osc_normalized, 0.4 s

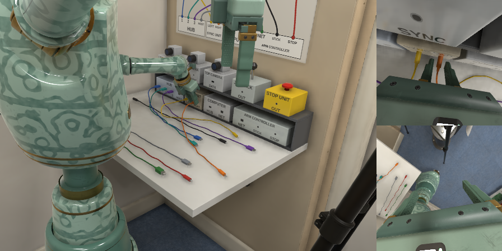R 349 -298 451, 0 0 -100, 0 -100 0, 110. L 396 567 56, 40 30 -87, 60 -80 0, 27. Base. Camera 205 -860 611, 11 90 -43, 99 -10 4

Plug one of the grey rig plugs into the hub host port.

[0.000, 0.000, 0.000, 0.000, 0.000, 0.000, -1.00, -0.156, -0.050, 0.209, 0.024, -0.045, 0.205, 0.51, 0.000, 0.000, 0.000]
